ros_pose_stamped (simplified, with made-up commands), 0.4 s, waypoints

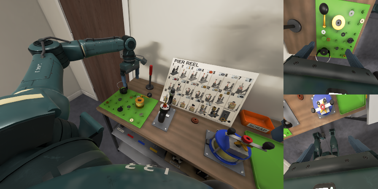R 317 -154 317, 0 0 -100, 0 -100 0, 110. L 471 413 161, 0 -1 -100, -100 1 0, 102. Base. Head 37 40. Camera 97 51 483, 61 46 -64, 60 -80 0
right_pose: {position: {x: 0.3170, y: -0.1542, z: 0.3171}, orientation: {x: -1.000, y: 0.000, z: 0.000, w: 0.000}}
right_gripper: {position: 0.1100}
left_pose: {position: {x: 0.4710, y: 0.4128, z: 0.1610}, orientation: {x: 0.704, y: -0.710, z: 0.003, w: 0.002}}
left_gripper: {position: 0.1016}
base: {forward: 0.0000, left: 0.0000, turn_left: 0.000}
head: {pan: 0.646, tilt: 0.699}

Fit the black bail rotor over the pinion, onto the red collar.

right_pose: {position: {x: 0.3171, y: -0.1540, z: 0.3168}, orientation: {x: -1.000, y: 0.000, z: 0.000, w: 0.000}}
left_pose: {position: {x: 0.4939, y: 0.5214, z: 0.1155}, orientation: {x: 0.738, y: -0.675, z: 0.002, w: -0.003}}
base: {forward: -0.0001, left: 0.0002, turn_left: 0.000}
head: {pan: 0.643, tilt: 0.700}
